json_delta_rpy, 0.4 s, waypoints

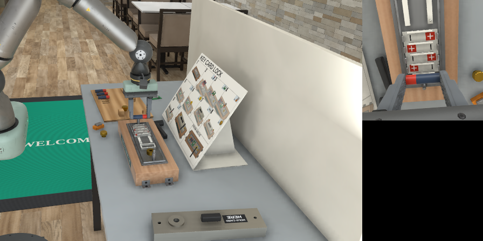R 531 -119 100, 0 0 -100, -100 0 0, 49. Base. Camera 286 -1308 656, 29 86 -43, 96 -29 6

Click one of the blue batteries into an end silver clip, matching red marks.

{"arm": {"position": {"x": -0.6, "y": 0.8, "z": -24.1}, "rotation": {"roll": 0.3, "pitch": 0.4, "yaw": 0.0}, "grip": 0.35}}
